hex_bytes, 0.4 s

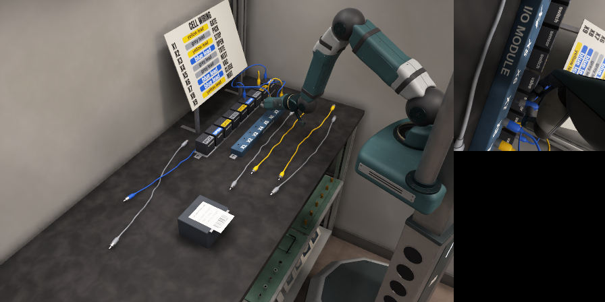R 179 966 1502, -3 45 89, -100 0 -3, 1, tips 14 35 106, 19 57 107, 7 45 62. Base. Camera 1027, 0 63 77, 100 0 0

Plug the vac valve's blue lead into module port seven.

8527FF82F7F68027FDFFF8008008008007F27F6800800800800800800
